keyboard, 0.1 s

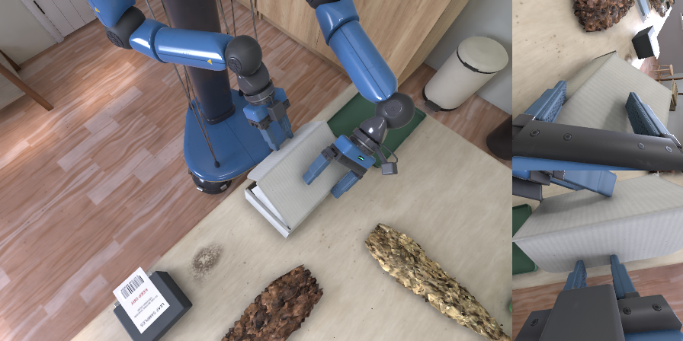R 52 585 330, 38 84 -39, -72 0 -70, 40. L 153 606 214, -58 63 -52, -78 -61 14, 94. Base. Camera 1440, -2 92 39, 100 2 0

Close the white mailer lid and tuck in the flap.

R> d3 f6 s3 L> a1 w1 k1 l1 x1
